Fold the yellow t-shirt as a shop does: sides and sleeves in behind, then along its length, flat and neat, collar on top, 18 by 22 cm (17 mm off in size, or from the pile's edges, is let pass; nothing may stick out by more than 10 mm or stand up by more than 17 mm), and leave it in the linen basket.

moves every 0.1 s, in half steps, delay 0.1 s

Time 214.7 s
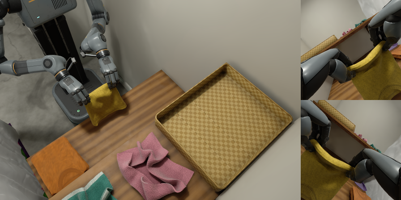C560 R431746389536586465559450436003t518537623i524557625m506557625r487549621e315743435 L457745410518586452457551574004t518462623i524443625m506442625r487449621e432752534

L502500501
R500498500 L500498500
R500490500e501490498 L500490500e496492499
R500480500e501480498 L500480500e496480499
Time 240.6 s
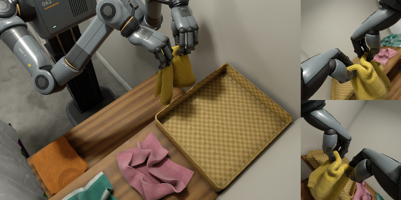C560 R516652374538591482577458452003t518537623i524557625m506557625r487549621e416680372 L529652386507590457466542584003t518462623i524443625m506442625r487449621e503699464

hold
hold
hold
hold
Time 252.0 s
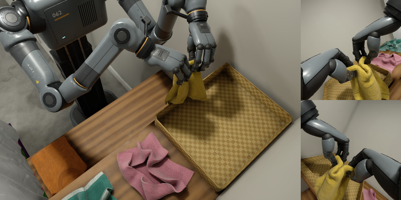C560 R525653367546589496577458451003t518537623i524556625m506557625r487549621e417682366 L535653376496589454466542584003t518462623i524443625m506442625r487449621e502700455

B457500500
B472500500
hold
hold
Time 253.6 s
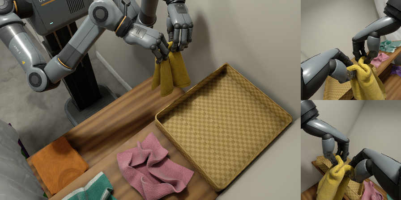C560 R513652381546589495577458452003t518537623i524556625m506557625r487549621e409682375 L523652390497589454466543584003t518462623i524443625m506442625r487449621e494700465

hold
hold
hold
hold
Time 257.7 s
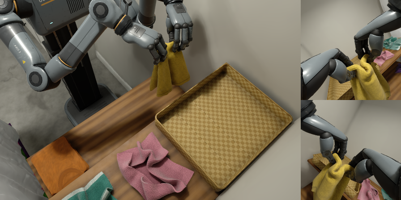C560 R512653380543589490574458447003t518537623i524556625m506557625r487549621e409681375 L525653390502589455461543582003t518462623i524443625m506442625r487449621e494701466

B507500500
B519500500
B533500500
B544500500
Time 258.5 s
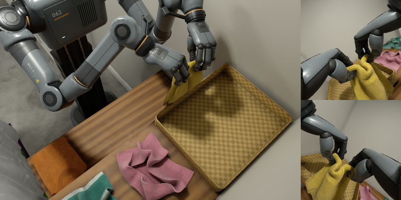C560 R532654356543590490574459447003t518537623i524556625m506557625r487549621e428681353 L544654367502589455461542582003t518462623i524443625m506442625r487449621e513701444

B523500500
B509500500
hold
R493494510498500499500
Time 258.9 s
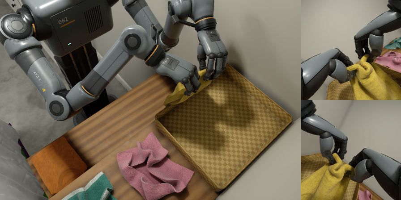C560 R535654352543590490574459447003t518537623i524556625m506557625r487549621e432681349 L548653362502589455461542582003t518462623i524443625m506442625r487449621e517700439

hold
hold
hold
hold
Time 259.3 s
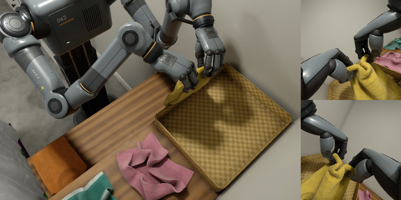C560 R535653353544589490574458447003t518537623i524556625m506557625r487549621e431681349 L547653363502589455461543582003t518462623i524443625m506442625r487449621e517701439

hold
hold
hold
hold
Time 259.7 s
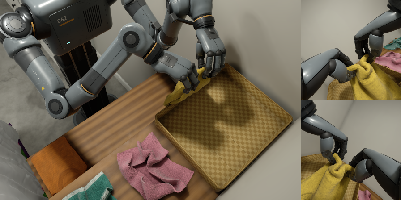C560 R534653353544589490574458448003t518537623i524556625m506557625r487549621e432681349 L547653364502589455461543582003t518462623i524443625m506442625r487449621e517701439

hold
hold
hold
hold
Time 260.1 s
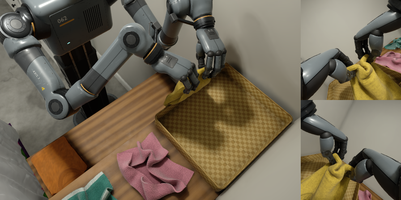C560 R535653353544589490574458447003t518537623i524556625m506557625r487549621e432681349 L547653363502589455461543582003t518462623i524443625m506442625r487449621e517701439

R501502498 L501502498
R504508495500500503500 L504508495503500500500
R507512490502500504500 L507512493504500501500
R508514489502500504500 L511514491506500502500
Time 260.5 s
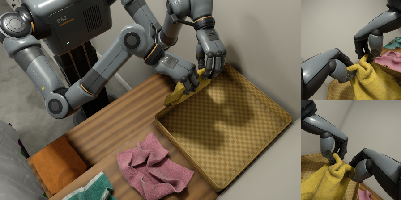C560 R535655352542590490575459447003t518537623i524556625m506557625r487549621e432681349 L548654363502590456461541582003t518462623i524443625m506442625r487449621e517700439

R508516486501502506500 L513516489506498502500
R509518484503502507500 L513518489507498500500
R509520484503502507500 L514520488506498499500
R507522483501504506500 L517522487504496501500
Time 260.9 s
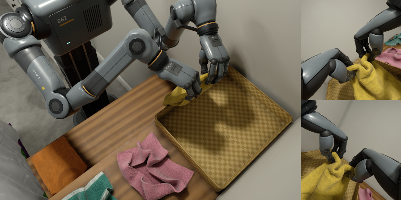C560 R537659349538592491576464446003t518537623i524556625m506557625r487549621e432681349 L551658360502592461460537584003t518462623i524443625m506442625r487449621e518700439

R508524481501504506500 L519526487504496501500
R509524477502504504500 L519526487504496501500
R509524477502504504500 L519526487506496502500
R506524477501506506500 L521524488507494500500
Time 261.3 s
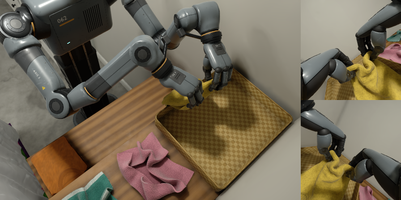C560 R539664344534594491575467443003t518537623i524556625m506557625r487549621e432681349 L555664358502593464457533584003t518462623i524443625m506442625r487449621e518700440

R506522477503506507500 L520520490506494499500
R508522479503504507500 L520520490506496499500
R507520480501504506500 L519520491504496501500
R506518482499504504500 L517518490504496501500
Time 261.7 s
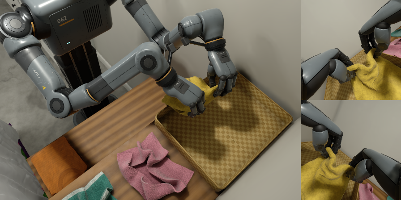C560 R540669340529595491574471440003t518537623i524556625m506557625r487549621e433681349 L560668356504595469454530584003t518462623i524443625m506442625r487449621e519699440

R504516484499504504500 L516516492504496501500
R503512485500504503500 L513512492504496501500
R502510487500502503500 L509510494503498500500
R501506491 L508506496501498498500
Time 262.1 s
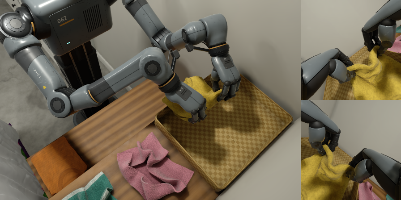C560 R541672336527596491574473438003t518537623i524556625m506557625r487549621e433680350 L563672354504596472452527583003t518462623i524443625m506442625r487449621e519698440

R501504496502500501500
L500500500
hold
hold
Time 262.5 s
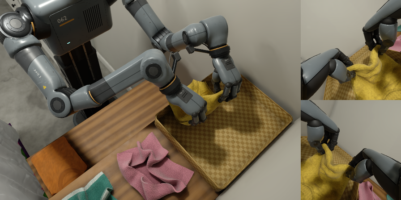C560 R541672336526596491574474438003t518537623i524556625m506557625r487549621e433680350 L563672354505596472451527583003t518462623i524443625m506442625r487449621e519699440

hold
L500500500502500501500
hold
hold
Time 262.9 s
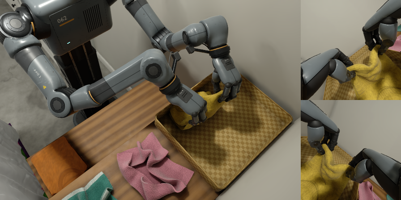C560 R541672336526596491574474438003t518537623i524556625m506557625r487549621e433680350 L563672354504596472451526583003t518462623i524443625m506442625r487449621e520698440

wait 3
R501502496 L503502500
R503506490500502503500 L508506496
R503512485 L513512492503500500500
R506514485502502504500 L514514491504498501500
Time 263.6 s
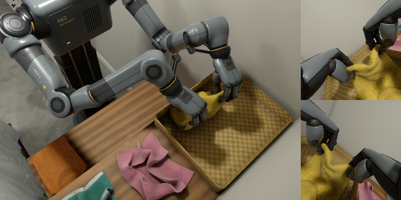C560 R542673334525596491574475437003t518537623i524556625m506557625r487549621e434680350 L565673353504596473451526583003t518462623i524443625m506442625r487449621e520698439

R508516481 L515516489504498501500
R508516479502500504500 L519518487504498501500
R509520477502500504500 L521520485506498502500
R513522475504502505500 L522520484
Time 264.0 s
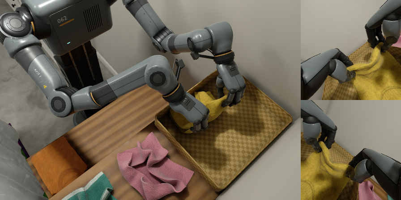C560 R543677330522597493574478436003t518537623i524556625m506556625r487549621e435679350 L569677351504597476450522583003t518462623i524443625m506442625r487449621e521696438

R514524473504502505500 L523522482504498501500
R516524474502502504500 L524524480506498502500
R519524474501502506500 L524524478506498502500
R519524474501502506500e511474495 L522526476504498501500
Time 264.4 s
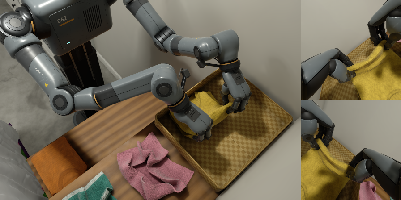C560 R546682325519598494574482435003t518537623i524556625m506556625r487549621e436677350 L573681347503598480448519584003t518462623i524443625m506442625r487449621e522694437

R517524473502502504500e509470491 L522524476504498501500
R518522471502502504500e511472498 L522524476504498501500
R519520474502502504500 L520520475
R519520477 L519520477502500501500
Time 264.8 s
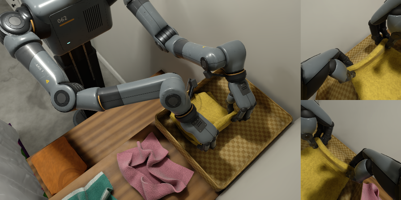C560 R551688318515599496573486433003t518537623i524556625m506556625r487549621e440670351 L579687341502599484447515584003t518462623i524443625m506442625r487449621e523689433

R518518478502500501500 L518516478503500502500
R517516480502500501500 L517516480
R516514482502500501500 L514512483502500501500
R512512484502500501500 L512512484502500501500
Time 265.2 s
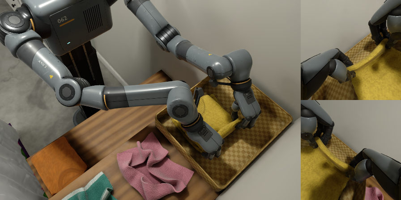C560 R555691314513599497573488433003t518537623i524556625m506556625r487549621e445666354 L583691337501599486447512584003t518462623i524443625m506442625r487449621e524685430

R509508487 L509508487
R507506490 L507506490
R504502495500500500500 L504502495
hold
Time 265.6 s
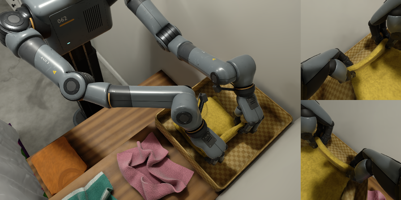C560 R557693311513599498573489433003t518537623i524556625m506556625r487549621e448664356 L585693334500599487447511584003t518462623i524443625m506442625r487449621e524682428

hold
hold
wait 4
L500500500502500501500
hold
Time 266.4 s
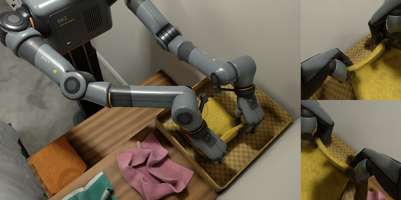C560 R557693311513599498573489433003t518537623i524556625m506556625r487549621e447664356 L585693334500599487447511584003t518462623i524443625m506442625r487449621e524682428

hold
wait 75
L500500500t502480492
L502500497t501485495i499511496m500505498r500498500
L504498495t500497499i500501499m500499499r499492500
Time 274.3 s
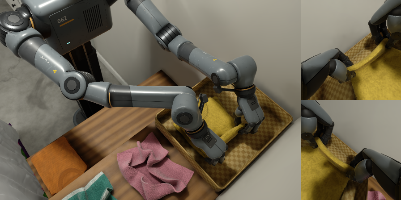C560 R557693311513599498573489433003t518537623i524556625m506556625r487549621e447664356 L585693334500599487447511584003t518462623i524443625m506442625r487449621e524682428

L504498495t499503501i500497500m500498500
L504500495498500499500t499510501i501491500m500492500r499491499
L505500494497500498500t499506501i500496500m500497500r500495500
L505500494495500496500t500510500i501493499m500493500r499492500
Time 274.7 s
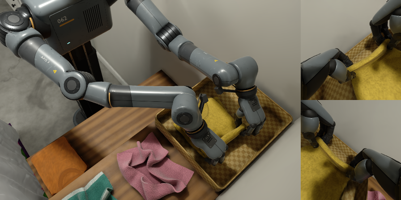C560 R557693311513599498573489433003t518537623i524556625m506556625r487549621e447664356 L586693333500599486447512584015t517468624i525437625m506437625r486440620e524681427

L503500492495500496500t500502500i500499500m500499500r500496501
L504502495497500498500t500506500i501494500m500494500r499492500
L505500494497500498500t500501500i500498500m500498500r500497500
L505500494497500498500t500506500i501493500m500493500r499493500
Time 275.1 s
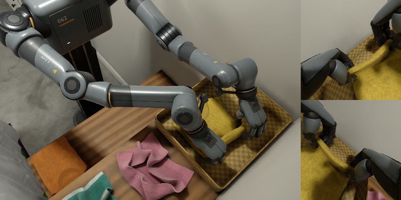C560 R557693311513599498573489433003t518537623i524556625m506556625r487549621e447664356 L587693331502599484447515584025t517474624i525432625m506433625r486432621e524681427

L503500492495500496500t500501500i500499500m500499500r500499500
L502500494t500506500i501494500m500494500r499494500
L502498497497500498500t500502500i500499500m500499500r500499500
L502496497495500496500t500507500i501494500m500493500r499493500
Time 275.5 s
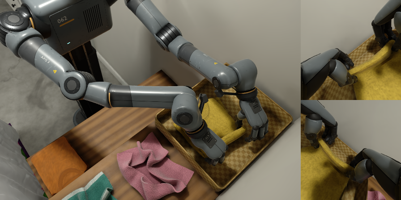C560 R557693311513599498573489433003t518537623i524556625m506556625r487549621e447664356 L588693330504598481448518583034t517478624i526428625m506428625r485428621e524681427

L502498497t500507500i501493500m500493500r499493500
L501498498497500500500
hold
L500488500498500499500
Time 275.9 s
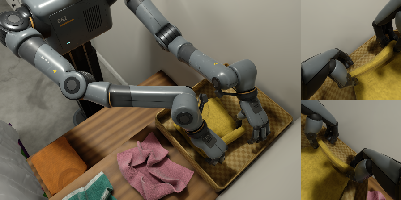C560 R557693311513599498573489433003t518537623i524556625m506556625r487549621e447664356 L588692329505598479448521583048t517485624i527421625m506420625r485421621e524681427

L500478500t500501500
L500466503498500499500
L499462504497500498500
L501458506
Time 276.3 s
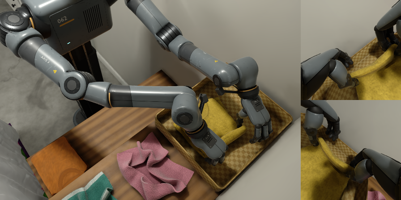C560 R557693311513599498573489433003t518537623i524556625m506556625r487549621e447664356 L588687329506597477448522582050t517486624i527420625m506420625r484420621e525680427

L501460508497498498500
L501462516497496498500
L500468524498494496500
L499470536498494496500
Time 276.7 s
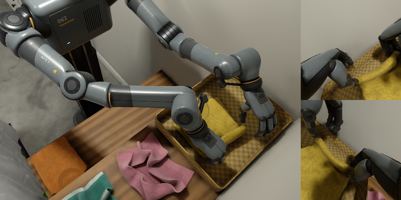C560 R557693311513599498573489433003t518537623i524556625m506556625r487549621e447664356 L589679332509596475447526581050t517486624i527420625m506420625r484420621e526680428

L499474546496494495500
L499476553498494496500
L499482556498494496500
L497486555498496496500
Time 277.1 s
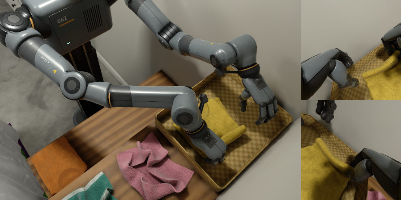C560 R557693311512599498573489433003t518537623i524556625m506556625r487549621e448664356 L588673342513596473444529577050t517486624i527420625m506420625r484420621e526686434

L495492551500496497500
L497496542
L499500532501498498500
L499500519
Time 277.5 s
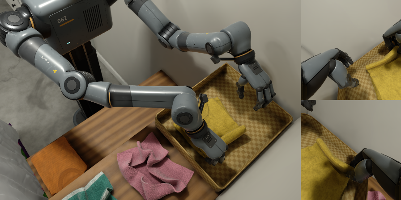C560 R557693311513599498573489433003t518537623i524556625m506556625r487549621e448664356 L588672352516595473443531576050t517486624i527420625m506420625r484420621e526691440

hold
hold
hold
hold
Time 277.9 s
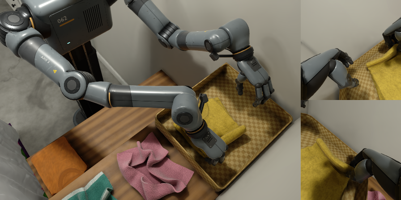C560 R557693311513599498573489433003t518537623i524556625m506556625r487549621e447664356 L588672353516595473442531576050t517486624i527420625m506420625r484420621e526692440

hold
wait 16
L499500492
L496502485502502504500i500501500
L494502478504504505500
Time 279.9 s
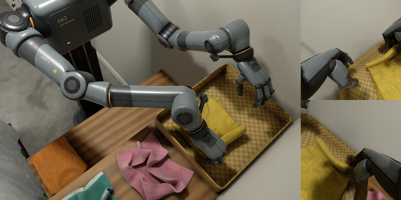C560 R557693311513599498573489433003t518537623i524556625m506556625r487549621e447664356 L588672352515595474442530576050t517486624i527420625m506420625r484420621e526691439

L493504473504504505500t500499500r500501500
L492508467505504506500m500501500
L491510464506506509500
L490512463506506509500t500496500i500503500m500502500r500501500
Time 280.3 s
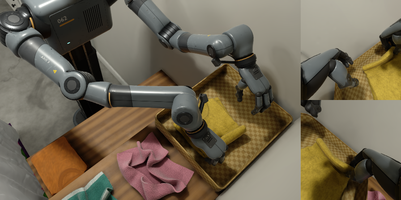C560 R557693311513599498573489433003t518537623i524556625m506556625r487549621e447664356 L586674345509597477444524579049t517486624i526421625m506421625r485421621e527686434

L490514463506506509500t500498500i500502500r500501500
L488516462507508510500t500495500i500503500m500502500r500501500
L486520461507508510500t500500499i500501500m500501500r500502500
L485522459507508510500m500501500
